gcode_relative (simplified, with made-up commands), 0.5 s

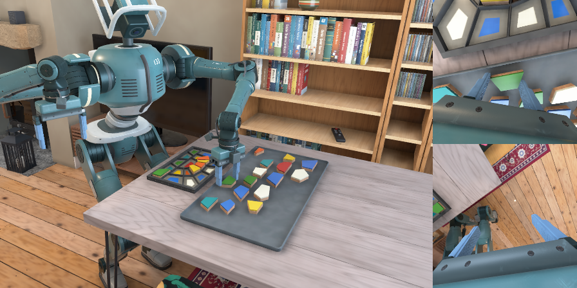R 260 -362 207, 0 0 -100, 0 -100 0, 110. L 508 74 27, 0 0 -100, 9 100 0, 62. Base. Camera 1280 -700 621, -67 63 -39, 67 74 2

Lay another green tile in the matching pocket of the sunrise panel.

T2 G91 G1 X-30.0 Y-2.9 Z33.0 A-0.1 B0.4 C23.3 S51.7
